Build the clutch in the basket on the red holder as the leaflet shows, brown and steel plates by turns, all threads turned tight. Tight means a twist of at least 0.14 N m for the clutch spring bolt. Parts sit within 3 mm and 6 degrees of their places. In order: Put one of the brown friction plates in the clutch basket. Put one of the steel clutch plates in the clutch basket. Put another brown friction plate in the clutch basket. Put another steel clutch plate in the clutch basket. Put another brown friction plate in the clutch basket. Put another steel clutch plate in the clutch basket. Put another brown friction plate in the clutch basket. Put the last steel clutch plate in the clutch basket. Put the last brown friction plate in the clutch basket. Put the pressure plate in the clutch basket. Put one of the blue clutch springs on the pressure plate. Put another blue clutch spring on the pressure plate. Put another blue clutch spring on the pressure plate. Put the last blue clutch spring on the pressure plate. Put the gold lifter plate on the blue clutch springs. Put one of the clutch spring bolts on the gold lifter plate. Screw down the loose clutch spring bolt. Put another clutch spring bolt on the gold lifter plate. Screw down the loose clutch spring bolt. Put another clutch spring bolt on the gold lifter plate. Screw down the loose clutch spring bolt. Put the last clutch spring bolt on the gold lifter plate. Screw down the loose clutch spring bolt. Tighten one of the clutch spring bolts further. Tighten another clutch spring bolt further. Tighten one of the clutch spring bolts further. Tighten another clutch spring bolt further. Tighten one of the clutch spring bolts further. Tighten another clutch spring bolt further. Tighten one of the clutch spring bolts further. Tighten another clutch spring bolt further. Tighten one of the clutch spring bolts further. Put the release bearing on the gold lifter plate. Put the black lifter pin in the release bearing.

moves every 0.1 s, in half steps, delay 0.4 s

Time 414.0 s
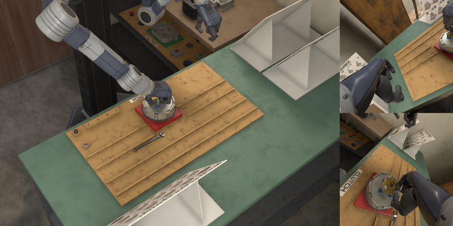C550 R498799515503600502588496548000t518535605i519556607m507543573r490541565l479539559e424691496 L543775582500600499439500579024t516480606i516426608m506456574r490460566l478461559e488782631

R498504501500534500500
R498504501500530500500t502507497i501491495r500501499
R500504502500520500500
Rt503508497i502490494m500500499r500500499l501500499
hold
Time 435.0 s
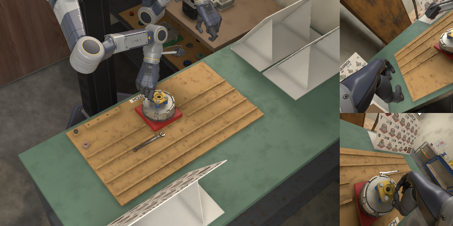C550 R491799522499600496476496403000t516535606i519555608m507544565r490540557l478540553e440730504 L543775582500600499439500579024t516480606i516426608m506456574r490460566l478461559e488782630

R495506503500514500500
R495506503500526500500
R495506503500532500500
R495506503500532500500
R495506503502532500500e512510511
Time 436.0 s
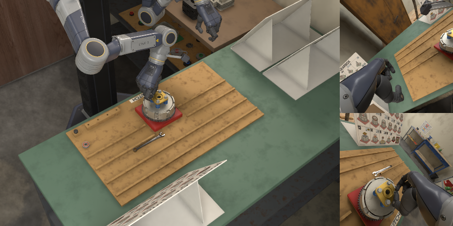C550 R491799523498600497448496415000t515535606i519555608m507545563r490543556l478542551e443734507 L543775582500600499439500579024t516480606i516426608m506456574r490460566l478461559e488782630

hold
hold
R495504503t504513493i502488493
R495504503502500500500t500500501i500499500
R497496503t500498500i500501500e502490499
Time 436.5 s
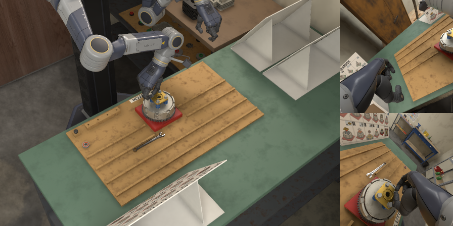C550 R491799523498600497432496427000t515535606i519555608m507545563r490543556l478542551e446732508 L543775582500600499439500579024t516480606i516426608m506456574r490460566l478461559e488782630

R498486501500492500500t499497500i499503500e506472493
R501484496500458500500t499496501i499504500e500454484
R504486491500422500500t500498500i499506500m500499503r500499502l500499501e484446473
R505492489500406500500t501500500m500500506r501497503l501498505e469446468
R505496489500402500500t502501499m500500506r500498506l500499503
R507498489500400500500m500500506r500499504l501499505
R508498492500400498500m500499505r500500503l501499504
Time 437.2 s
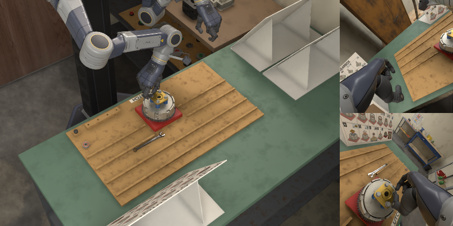C550 R491797523498600497443496418005t515532607i519558608m507545563r490543556l478542551e447726506 L543775582500600500439500579024t516480606i516426608m506456574r490460566l478461559e488782630

R508498492500400498500t501500500r500500502e427442470
R506498491500400498500m499500502r500500502e424432475
R506498491500402498500r500500502l500500501e428436485
R508500492500402498500m500500501r500500502e444438495
R511498490500404498500r500500502e476428507
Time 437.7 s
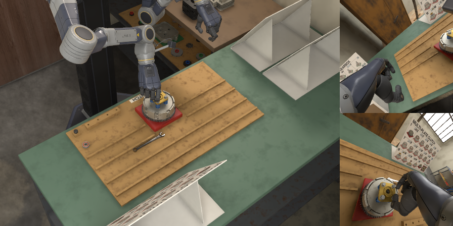C550 R493796519501600497533497406006t517532606i518562608m507544572r490540562l479540557e434713497 L543775582500600499439500579024t516480606i516426608m506456574r490460566l478461559e488782630

R509496490500408498500e499428512
R510496492502406500500
R510498492502406500500
R508502494502436499500
R503508497500476498500
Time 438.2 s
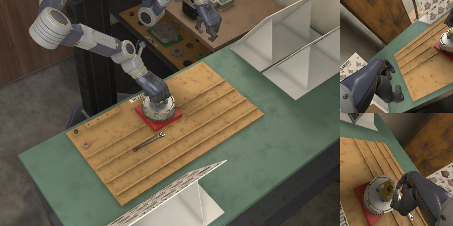C550 R495796517503600498596496472006t517532606i518563608m506543574r490540565l479539559e419694494 L543775582500600500439500579024t516480606i516426608m506456574r490460566l478461559e488782630

R500510498
R500510500
hold
R502500500500500500500
hold
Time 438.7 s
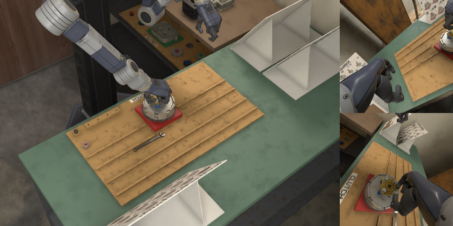C550 R497797516503600501593497536006t517532606i518563608m506543574r490540566l479539559e425686497 L543775582500600500439500579024t516480606i516426608m506456574r490460566l478461559e488782631

hold
Rt500502500i500497499
Rt500505500i500495499
Ri500495500
Ri501495500
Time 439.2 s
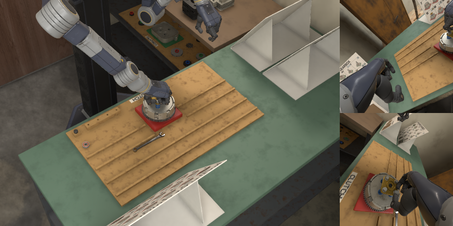C550 R497799515503600501593496536006t517532606i518563608m506543574r490540566l479539559e425688497 L543775582500600500439500579024t516480606i516426608m506456574r490460566l478461559e488782631

Rt500497500i501495500
Rt500499499i500498499
Rt500502498i500497498m500500499r500500499
Rt501504499i501496498m500500498r500500498l500500499
hold
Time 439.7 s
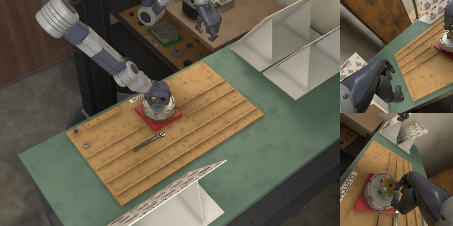C550 R497799515503600501593496536000t517535607i518557608m506543574r490540566l479539559e425688497 L543775582500600500439500579024t516480606i516426608m506456574r490460566l478461559e488782631

Rt501504499m500500498r500501498l501500498
R497500503t500505498i500495497
R497502503500502500500i500494497m500500498
R497504503t501506497i501493496r500500499l500500499
R498506501
R498506501500502500500t501507497i501492496m500500499r500500499
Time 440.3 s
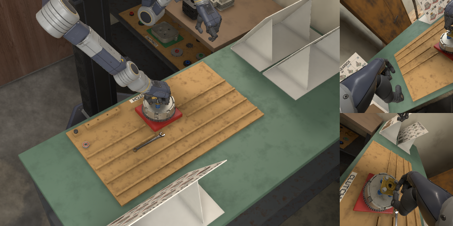C550 R497799515503600501593496536000t518535606i519556608m507543572r490540564l479539557e425688497 L543775582500600500439500579024t516480606i516426608m506456574r490460566l478461559e488782631

R498506501500510500500
R498506501500520500500t501509496i502491495m500500499r500501499l500500499
R496506501500526500500
R496506501500526500500t502510496i502490495m500500499r500500499
R496506501500526500500
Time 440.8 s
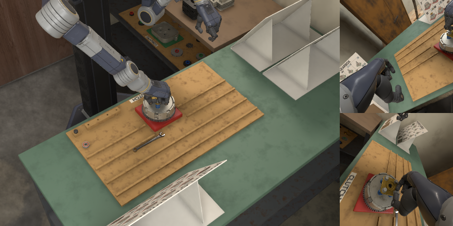C550 R498799515504600501594496533000t517535606i519556608m507543570r490541562l479540556e425688496 L543775582500600499439500579024t516480606i516426608m506456574r490460566l478461559e488782631

R496506501500526500500t503511495i502489494r500500499l500501499
R498506501500528502500
R498506501500526502500t503512494i503487492m500501499r499501499
R498506501500518500500
Rt503514494i503486492m500500499r500500499l501500499
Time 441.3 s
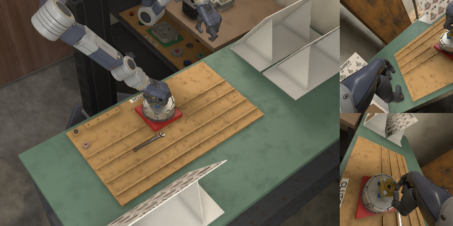C550 R497799515504600500599496513000t516535606i519556608m507543569r490541561l479540555e422690495 L543775582500600500439500579024t516480606i516426608m506456574r490460566l478461559e488782631

hold
Rt504515493i503485491m500500499r500500499
R498506501
R498506501500510500500t504516492i503484490m500500499
R498506501502520500500t504516491i503483489r500501499l500500499
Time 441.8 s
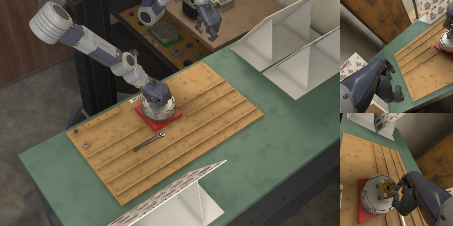C550 R497799515504600499600496496000t516535606i519556608m507544567r490542560l479540554e420692495 L543775582500600500439500579024t516480606i516426608m506456574r490460566l478461559e488782631

R498506501502526500500
R498506501500528500500t504518491i503482488m500500499
R498506501500526500500
R498506501500526502500t505519490i504482487r500500499l500501499
R498506500500528502500t506519489i504481486m500501499e510522500
R498506500500526500500
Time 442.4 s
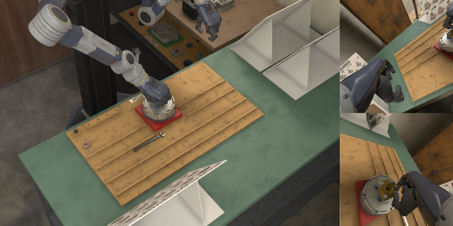C550 R497799515504600500599496483000t516535606i519556608m507544566r490542559l479540553e419694494 L543775582500600500439500579024t516480606i516426608m506456574r490460566l478461559e488782631

R498506501500518500500t507521488i505480485
hold
hold
R498506501500512500500t506522487i505479484m500500499r500501499
R498506501500524500500e514520501
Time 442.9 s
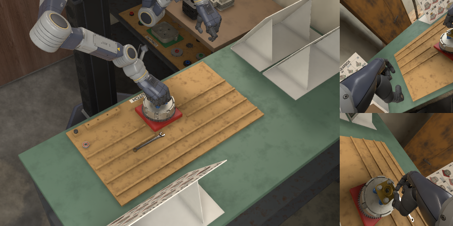C550 R497799515503600499592496461000t515535606i519556608m507545565r490542558l478541552e419700493 L543775582500600499439501579024t516480606i516426608m506456574r490460566l478461559e488783630

R498506501500528500500t507523486i506478483m500500499l500500499
R500506502500526502500
R499506504500526502500
R499506504500526500500
R499508504500526500500
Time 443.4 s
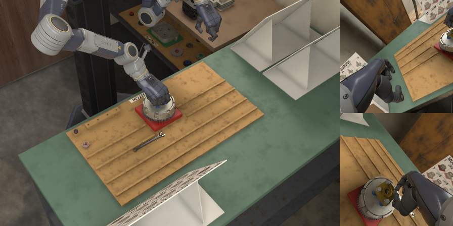C550 R497799515503600498587496450000t515535606i519556608m507545564r490543557l478541552e420702493 L543774582500600500439500579024t516480606i516426608m506456574r490460566l478461559e488783630

R501508504500526500500e520518503
R501506504502516500500
hold
hold
Rt506518490i504484489r500500499
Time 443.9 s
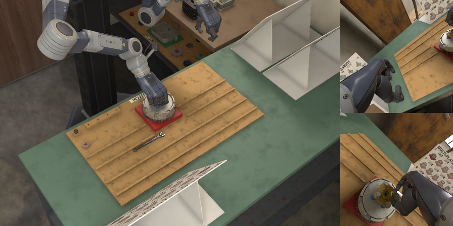C550 R496799514503600497574496432000t515535606i519555608m507545563r490543557l478541551e423707494 L543775582500600500439500579024t516480606i516426608m506456574r490460566l478461559e488782630

Rt502506497i501494497
R501498504t500499500i500501500r500500501
R502488507500492502500t500498500i500502500r500500501
R505484522498454500500t500496502i500504500e481464495
R506486534500414500500t500496500i499506500m500500501l500500501e470442497
R505492540500396500500t501499500i499505500m500499505r500499502l500499504e483436504
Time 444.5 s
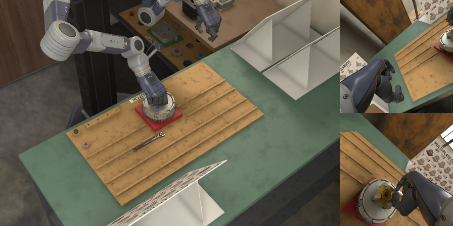C550 R496799514503600498567496426000t515535606i519555608m507545563r490543556l478541551e424708494 L543775582500600500439500579024t516480606i516426608m506456574r490460566l478461559e488782630

R504496542500392498500t502500500m500498507r500497504l500499503e505430512
R507498541500392498500m500499507r500499503l501498505
R505500538500400500500m499500505r500500502l501500503
R503504523500438500500t501500500m499501504r500500502l500501503
R500510508502478500500m500500502l500500502
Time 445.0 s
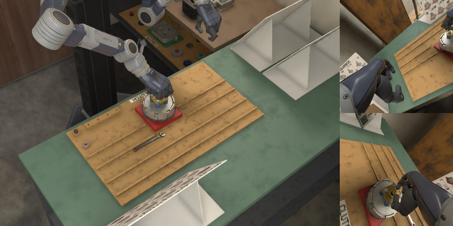C550 R498796522503600499598497481006t515531606i518561608m507544567r490542558l478541553e421697494 L543774582500600499439500579024t516480606i516426608m506456574r490460566l478461559e488782630

R498512501502496500500r500500502
R498510501r500500502
Rl501500501
Rr500500502
Rl500500501
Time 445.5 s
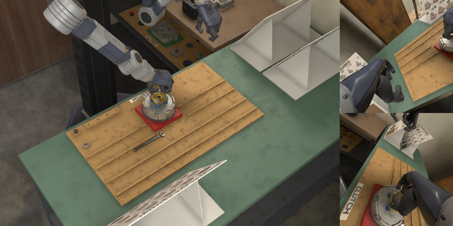C550 R499798528503600501592497539006t517532607i518562608m506543574r490541562l478540558e430686498 L543775582500600499439500579024t516480606i516426608m506456574r490460566l478461559e488782630

Rr500499501
Rt500504500i500495500r500499501
Rt500505500i501495500
R498500500i501495500
Ri501495500
Ri501495500
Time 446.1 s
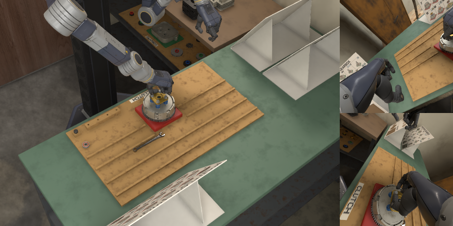C550 R499799528503600501592497539006t517531607i518562608m507543574r490541565l478540560e430688498 L543775582500600500439500579024t516480606i516426608m506456574r490460566l478461559e488782630

Rt500501498i500496498
Rt500502497i500497497m500500499r500500499l501500499
Rm500500498r500500498l501500498
R498504500
R498504501500502500500m500500498r499501498l500500498
R498506501500506500500i501496498m500500498r499501498l500500498
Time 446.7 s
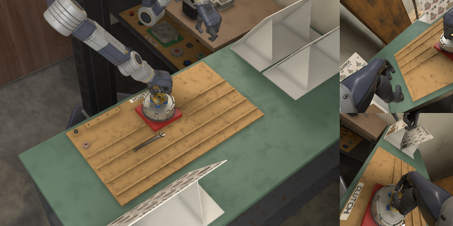C550 R499799528503600501592497539000t518535607i519556609m507543574r490540566l478540560e430688498 L543775582500600500439500579024t516480606i516426608m506456574r490460566l478461559e488782630

R498506500500516500500t500503499i501495498m500500497r500501498
R498506500500526498500t501504499l500500498
R498504501500532498500t501505498i501494497r500500499
R498504501500534500500
R498504501500534500500t501507497i501492496
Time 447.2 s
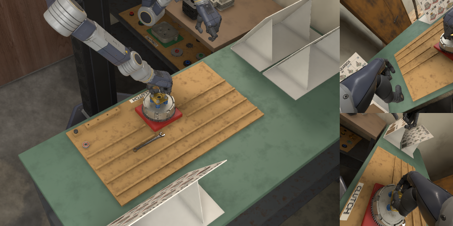C550 R499799528503600501593497537000t518535605i519556607m507543571r490541563l479540557e430688498 L543775582500600499439500579024t516480606i516426608m506456574r490460566l478461559e488782630

R498502501500534500500t501508497i501491496
R498502501500534500500e487534493
R498504501500534500500t502509496i502490494r500501499
R498504501500534500500
R498504501500532500500t503510495i502488493m500501499
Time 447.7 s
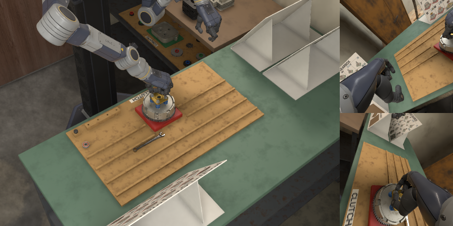C550 R499799528504600500600496509000t517535605i519556608m507543569r490541561l478540555e424695495 L543775582500600500439500579024t516480606i516426608m506456574r490460566l478461559e488782630

R500504502500520500500
Rt503511495i501487492r500500499l500501499
hold
R500502502t504513494i498487491m500500499
R498502500500504500500
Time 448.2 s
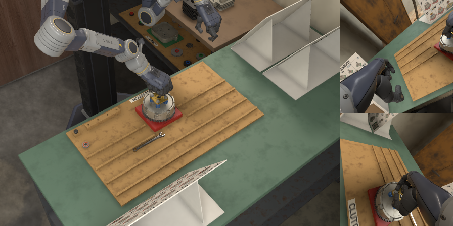C550 R499799528504600499598496481000t516535605i519556608m507543569r490542561l478540555e421704493 L543775582500600500439500579024t516480606i516426608m506456574r490460566l478461559e488782630

R497504497500516500500
R497504497500528500500t505514493i503485490m500500499r500500499e512522503
R497504497500534502500t506515492i504484489l501500499
R497504497500534502500
R497504497500536500500
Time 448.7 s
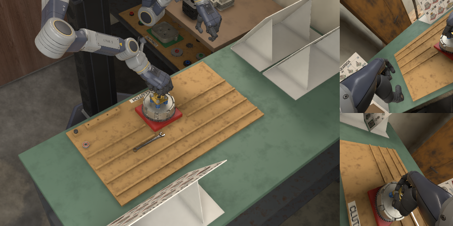C550 R499799528504600499597496475000t515535606i519556609m507544567r490542560l478541554e421705493 L543775582500600499439500579024t516480606i516426608m506456574r490460566l478461559e488782630

R497504497500536500500t506517491i504483487m500500499r500501499
R495504497500536500500
R495504497498536501500t507518490i504482486e528526511
R497504497498536501500
R495504497500534500500t508519489i504481485m500500499r500500499l500501499
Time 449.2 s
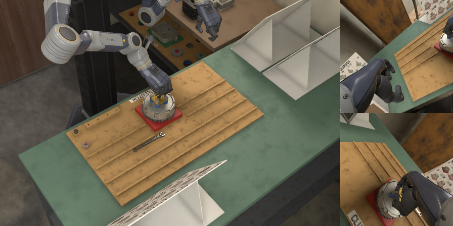C550 R499799528503600498586496449000t515535606i518556609m507544566r490541559l479541553e424712494 L543775582500600499439500579024t516480606i516426608m506456574r490460566l478461559e488782630

R495504497500520500500
R495504497500508502500t508521488i504480484
hold
Rt509522487i505479483m500501499r499501499
Rt507517491i503483488
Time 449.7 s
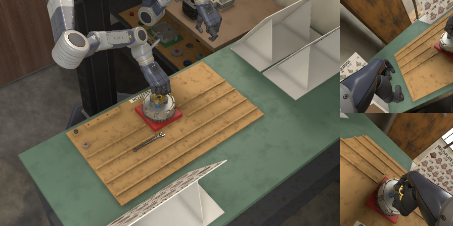C550 R499799528503600497566496425000t514535606i519556609m507544565r490542558l479541553e430719497 L543775582500600499439500579024t516480606i516426608m506456574r490460566l478461559e488782630

R495504497500502500500t503506497i501494496m500499500r500500499
R495502497t500499500i500501500m500499501r501499500
R495494497t500498500i500502500
R493486496t500496501i500504500
R487484493500504500500t500496500i500504500e491484494
R482486489500508500500t501499500i499505500m500499504r500499504l500500502
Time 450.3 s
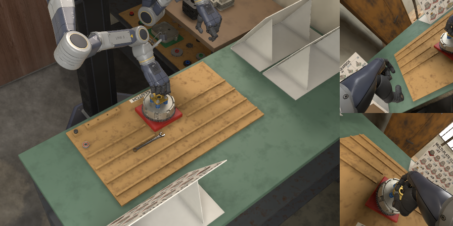C550 R499799528502600497564496423001t514535606i519556609m507545564r490543557l478542552e431720497 L543775582500600499439500579024t516480606i516426608m506456574r490460566l478461559e488782630

R479490487500508500500t502501500i499503499m500500506l501498505
R477496486500508500500t503501500i499501499m500500506r499499503l500499504
R477500486500508500500m499500505r499500502l500500503
R479502487500506500500r500500502l500500502
R485506492500504500500m500500502r500500502
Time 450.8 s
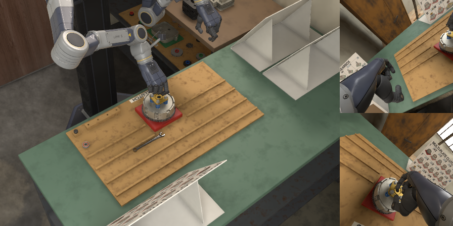C550 R496796526502600497561496421007t514530606i519561609m507544566r491542558l478542552e429718496 L543775582500600500439500579024t516480606i516426608m506456574r490460566l478461559e488782630

R494510499r500500502e500500500
R500512500m500500501r500500502l500500501
R501510502r500500502
Rl500499501
Rr500499501
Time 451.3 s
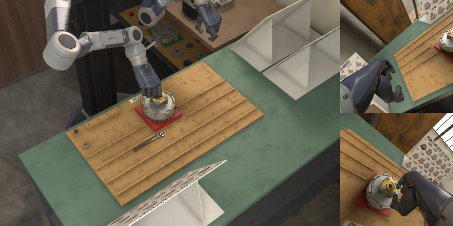C550 R491797522502600497556496417007t517531606i518562608m506543573r490541563l479540558e423718495 L543775582500600500439500579024t516480606i516426608m506456574r490460566l478461559e488782630

hold
hold
R498500501t500505500i500495500
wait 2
Rt500497500i500495500
R498500500t500497500i500495500
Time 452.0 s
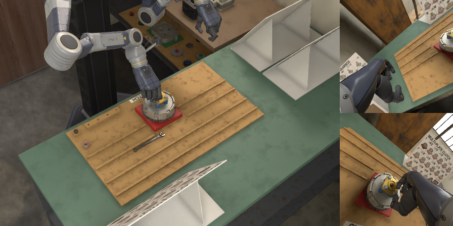C550 R491799522502600497556496417006t517531606i518562608m506543574r490540566l478539559e424719495 L543775582500600500439500579024t516480606i516426608m506456574r490460566l478461559e488782630

Ri500495500
R498502501t501503498i501497498
R497504503500502500500m500500499r500501499l501500499
R497506503t501504498i501497498m500500498r500501498
R500506502500504500500t500503499l500500499
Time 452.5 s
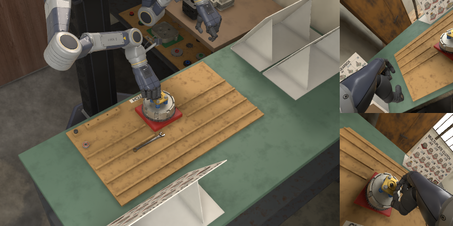C550 R491799522502600497556496417002t517533606i519556608m506543574r490540566l478539559e424719495 L543775582500600500439500579024t516480606i516426608m506456574r490460566l478461559e488782630

R500506502500514500500i500495498m500500498l500500499
R500506502500524500500t500504499r500500499l500500499
R498506501502530500500t501504498i501494498m500500498r500500498l500501499e522524511
R498506501502530500500
R497506503500530500500t501505498i501493497l500500499
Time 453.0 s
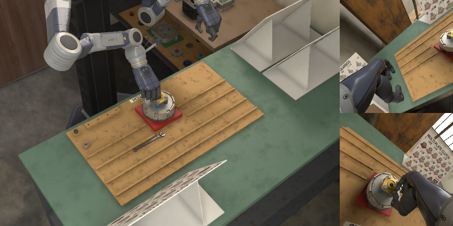C550 R491799522502600497554496416000t518534606i519556607m506543572r490541564l479539558e424719495 L543774582500600499439501579024t516480606i516426608m506456574r490460566l478461559e488782630

R499506504500530500500t501506498i501492496
R500504502500530502500e525520514
R500504502500530502500t502507497i502490494m500501499r500500499l501500499
R500506502500532500500
R498506501500532500500
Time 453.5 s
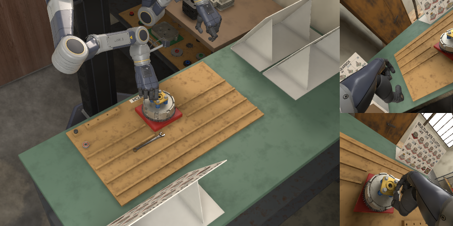C550 R491799522502600497531496405000t517535605i519556608m506543570r490541562l478540557e429725498 L543775582500600500439500579024t516480606i516426608m506456574r490460566l478461559e488782630

R498504501500530500500t504509496i503488493m500500499r500501499e520516513
R500504502500530500500
R500504502500530500500
R500504500500530500500t505511495i503487492m500500499r499500499l500501499
R500506500500518500500
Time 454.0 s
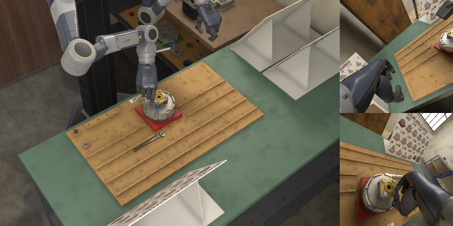C550 R491799523500600497505497400000t515535605i518556608m506544569r490541561l479540556e434731501 L543775582500600499439500579024t516480606i516426608m506456574r490460566l478461559e488782630

Rt505512494i503486491m500500499
R502504500500502500500
Rt505513494i503485490m500500499r500501499l500500499
Rt504510496i503488493
Rt501503499i500496498r500499500
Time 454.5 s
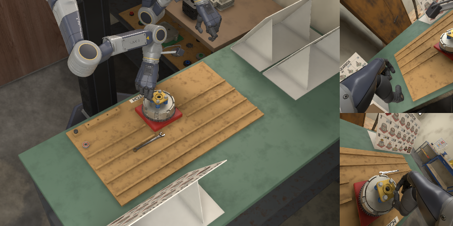C550 R490799523499600497478497402000t515535605i519556608m506544568r490541560l479541555e437735504 L543774582500600499439501579024t516480606i516426608m506456574r490460566l478461559e488782630

Rt500499500i500501500m500500501r500499501l500500501
R502496500500498500500t500497500i500502500
R502486499500492500500t501496502i500504500
R506482493500460500500t500497500e482464479
R509486490500424500500t501500500i499504500m500500502r500500502l501500501e461442464
R507492487500408500500t501501500m500500504l501499503e442434459
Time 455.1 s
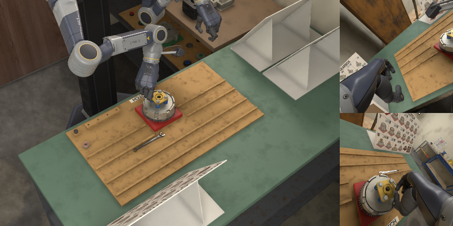C550 R490799523499600497478497403001t515535605i518557608m506544567r490541560l478541554e438735504 L543775582500600500439500579024t516480606i516426608m506456574r490460566l478461559e488782630

R507496489500404500500t502501501m500500505r500500502e429436462
R509498488500402498500m500500502r500500502l501499503e421432469
R511498488500402498500t501500500m500500502r500500502l500500502e423430477
R509498490500404500500m500500502r500500502e434422484
R509498490500406498500r500500502l500500501
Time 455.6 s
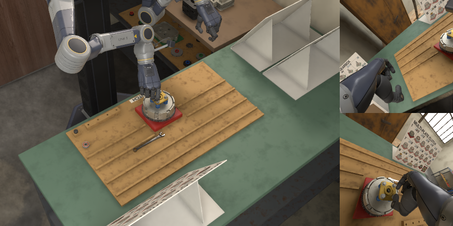C550 R493796520501600497535497406006t516532606i518562608m506544570r490541562l478540557e430724498 L543775582500600499439500579024t516480606i516426608m506456574r490460566l478461559e488782630

R509498490502412499500e471430499
R506500491502418500500r500499501e514426510
R508500492500440498500e536434513
R510502494501472496500e527472508
R504508499e506504499
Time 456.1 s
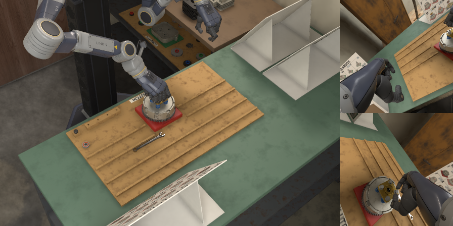C550 R496797517502600499595497470006t517532606i518562608m507544574r490541565l478539559e413704492 L543775582500600500439500579024t516480606i516426608m506456574r490460566l478461559e488782630

R500510502e499516496
R498506501e500510498 Le500498500
Re502504500
hold
hold
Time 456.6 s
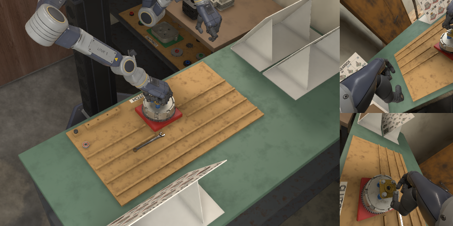C550 R497798516503600500600497506006t517532606i518562608m507544574r490540566l478539560e417694494 L543775582500600500439500579024t516480606i516426608m506456574r490460566l478461559e488783630

R500500502
Rt500505500i501495500
hold
R500498502i501494500
Rt500497500i500494500
Ri500499499
